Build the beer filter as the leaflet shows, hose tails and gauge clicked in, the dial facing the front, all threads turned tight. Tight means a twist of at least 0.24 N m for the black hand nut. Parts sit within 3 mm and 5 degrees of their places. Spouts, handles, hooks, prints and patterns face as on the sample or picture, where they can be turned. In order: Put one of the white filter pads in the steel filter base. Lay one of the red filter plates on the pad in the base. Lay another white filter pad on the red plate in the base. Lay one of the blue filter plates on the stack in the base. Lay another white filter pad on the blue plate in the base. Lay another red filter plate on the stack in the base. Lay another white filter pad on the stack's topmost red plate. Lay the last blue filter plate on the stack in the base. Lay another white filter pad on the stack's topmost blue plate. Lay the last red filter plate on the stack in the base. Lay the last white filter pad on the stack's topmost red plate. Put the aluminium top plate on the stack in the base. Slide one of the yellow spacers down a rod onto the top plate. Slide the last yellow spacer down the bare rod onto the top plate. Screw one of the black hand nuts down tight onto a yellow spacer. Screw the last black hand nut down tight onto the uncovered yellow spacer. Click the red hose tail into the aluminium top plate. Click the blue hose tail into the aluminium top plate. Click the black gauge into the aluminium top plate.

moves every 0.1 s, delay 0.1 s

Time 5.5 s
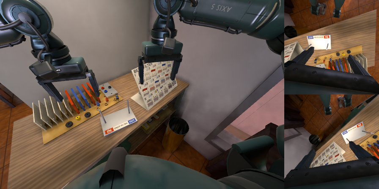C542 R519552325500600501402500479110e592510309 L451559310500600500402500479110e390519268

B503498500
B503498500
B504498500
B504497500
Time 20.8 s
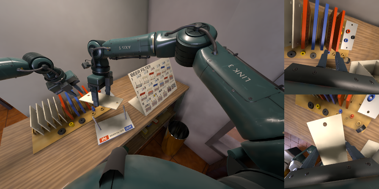C542 R458582329485597482516521596087e538519317 L418590351503595531576477561025e386525266

R506506492507481498500e498494498 L504515532493496513500
R506506492507481498500e499493498 L503511523495497509500
R506506493506482498500e499494498 L502506513497498505500
R506505493506482498500e500497499
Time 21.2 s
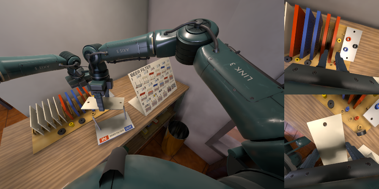C542 R461584326492599488490511599087e538518316 L420597364484597520575498567025e403527284

R506506493507481498500e500495498
R506506493507482498500e500497499
R505508494505485498500e499498499 L500500500
R503510496503489498500e499501500
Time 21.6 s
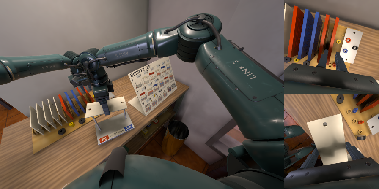C542 R463587323498600497464502593087e538516316 L420597365483597519574500567025e405528285

R502511498502493499500
R501509498
R501506499501499500500
hold
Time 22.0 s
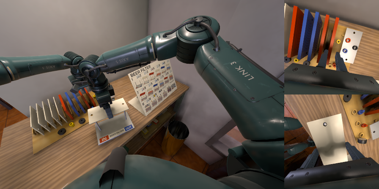C542 R464591322499600500454500589087e537517316 L420597365483597519574500567025e405528285

R500501500
hold
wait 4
R500501500
hold
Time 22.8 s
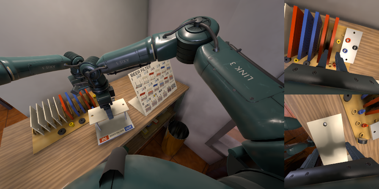C542 R464592322499600501454499589087e537517316 L420597365483597519574500567025e405528285

R499503500
R499505500
R500510500
R500515500
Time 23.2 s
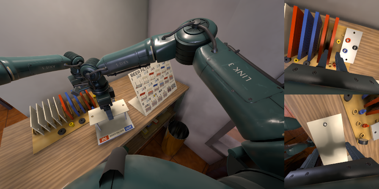C542 R464593322499600501454499589087e537518316 L420597365483597519574500567025e405528285

R500523500
R500529500
R501533500
R501535500
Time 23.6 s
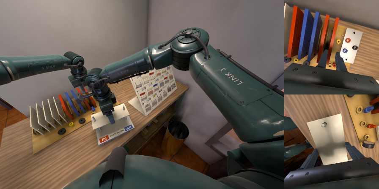C542 R464604322499600501454499589087e536522317 L420597365483597519574500567025e405528285

R500534500
R500533500
R500528500
R500523500
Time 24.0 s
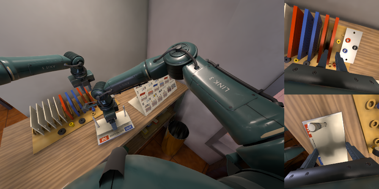C542 R464618322500600501454499589087e533530318 L420597365483597519574500567025e405528285

R500514500 L500503499
R500507500500501500517 L500507498
L500514496
R500500500500500500500 L500518496
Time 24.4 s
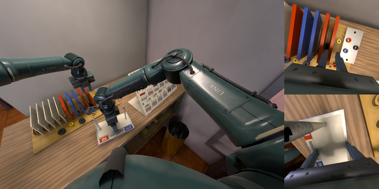C542 R464623322499600501454499589092e532535318 L420599365483597519574500567025e404528285

L500521497
R500499500 L500519498
R500493500 L500513499
R500484500 L500508499500501500482
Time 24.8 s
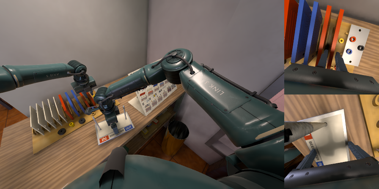C542 R464623322499600501454499589104e532535318 L420607363483597519574500567025e404532285

R500470500500501500500 L500504500
R500459501499502500500e507474498
R500460502498506501500
R500467502496510501500
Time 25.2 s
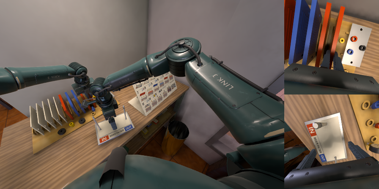C542 R464609322499600500456499590104e534528318 L420609363483597519575500567011e404533286

R500476502495514501500
R500481504494517502500 L501498500
R500484504494518502500 L501491500e501491499
R500484504494518502500 L500481500
